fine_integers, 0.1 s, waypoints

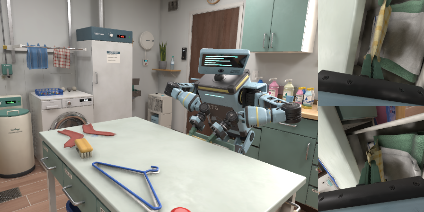R 513 84 831, 65 5 -76, -76 -1 -65, 3. L 516 223 830, 62 -33 -71, -75 1 -66, 4. Base. Camera 1576 1003 1300, -64 -74 -20, -76 65 3
51303,8405,83075,-18183,17681,-6253,314,51647,22257,82996,-17591,20261,-10222,361,0,0,0

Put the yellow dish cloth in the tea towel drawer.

49893,8291,81575,-18427,17937,-5912,0,50238,22142,81496,-18371,20770,-9655,514,25,-29,0
